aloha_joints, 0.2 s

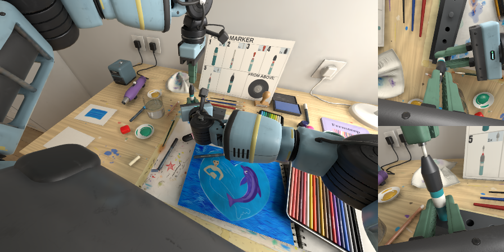R joints 120 -5 -107 83 1 -52 -81, 614 211 61, 79 55 -25, 58 -82 2, 16. L joints 152 30 -113 76 -66 87 138, 616 209 161, 1 -1 -100, -99 -11 -1, 6. Torso joints 264. Base. Head 26 51. Camera 225 34 409, 57 28 -77, 44 -90 0
[2.647, 0.517, -1.964, 1.326, -1.155, 1.513, 2.401, 0.06, 2.089, -0.079, -1.870, 1.450, 0.023, -0.907, -1.410, 0.15, 0.264, 0.000, 0.000, 0.000, 0.455, 0.885]

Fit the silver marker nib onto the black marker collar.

[2.629, 0.523, -1.970, 1.343, -1.168, 1.490, 2.409, 0.00, 2.090, -0.079, -1.869, 1.451, 0.023, -0.907, -1.410, 0.00, 0.264, 0.000, 0.000, 0.000, 0.453, 0.884]
